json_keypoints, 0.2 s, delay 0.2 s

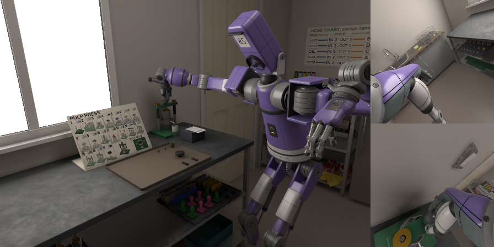R 251 -788 229, 1 0 -100, -67 -75 0, 30, tips 14 23 124, 24 69 125, 6 68 125, -10 40 61. L 330 452 321, 0 0 -100, -100 -9 0, 96, tips 15 12 123, 21 -106 124, 4 -106 125, -13 -107 122. Base. Camera 980 881 611, -45 -85 -29, -88 47 -3
{"right": {"points": [249.9, -787.3, 349.1, 267.7, -769.0, 229.2, 234.1, -806.6, 229.0], "thumb": [14.3, 23.3, 123.7], "index": [24.0, 69.0, 125.4], "middle": [5.8, 68.5, 124.6], "ring": [-9.8, 40.3, 60.6]}, "left": {"points": [330.4, 452.1, 440.9, 272.4, 447.0, 321.0, 388.0, 457.0, 320.7], "thumb": [15.1, 12.0, 123.1], "index": [21.1, -105.7, 124.2], "middle": [4.0, -106.2, 125.3], "ring": [-12.5, -106.9, 121.5]}, "base": [0.0, 0.0, 0.000]}

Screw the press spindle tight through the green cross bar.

{"right": {"points": [249.7, -786.5, 349.4, 255.4, -761.8, 229.4, 244.0, -811.5, 229.4], "thumb": [14.5, 24.8, 123.6], "index": [24.0, 71.0, 125.4], "middle": [5.8, 70.5, 124.6], "ring": [-9.8, 40.3, 61.6]}, "left": {"points": [329.0, 452.6, 441.5, 271.1, 447.4, 321.5, 386.7, 457.4, 321.4]}, "base": [0.1, -0.2, 0.000]}
